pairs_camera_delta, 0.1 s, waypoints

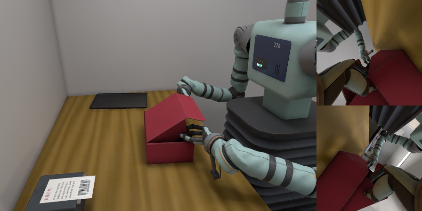R 60 5 927, -77 39 -50, 60 22 -77, 2, tips 6 29 103, 17 41 104, 3 46 102. L 84 92 750, -88 -4 48, -44 46 -77, 4, tips 12 -26 104, 18 -44 106, 4 -43 102. Base. Camera 481, 0 -91 -40

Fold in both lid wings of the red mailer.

R: position x=+0 y=+4 z=-2 rotation rx=+0.4 ry=-0.9 rz=-0.9 grip=-2 thumb thumb_x=+14 thumb_y=+24 thumb_z=-10 index index_x=-1 index_y=-14 index_z=-6 middle middle_x=+0 middle_y=+0 middle_z=+0 | L: position x=+0 y=+0 z=+3 rotation rx=-0.3 ry=+1.2 rz=+0.2 grip=-4 thumb thumb_x=+6 thumb_y=-25 thumb_z=-10 index index_x=-3 index_y=+21 index_z=-10 middle middle_x=+0 middle_y=+2 middle_z=+0 | base forward=+0 left=+0 turn_left=+0.0
